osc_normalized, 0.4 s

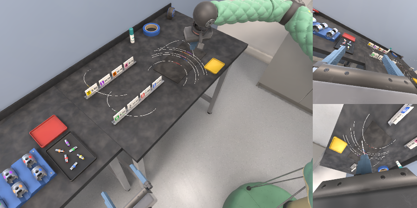R 619 -577 206, 10 -29 -95, 95 33 0, 0. L 817 48 161, 74 -67 -7, -63 -72 29, 110. Camera 675 193 826, 9 -56 -82, -99 -14 -1

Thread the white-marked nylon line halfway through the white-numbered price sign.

[0.457, 0.182, 0.329, -0.008, 0.004, 0.091, 1.00, 0.002, 0.001, -0.002, 0.000, 0.000, 0.000, -1.00]
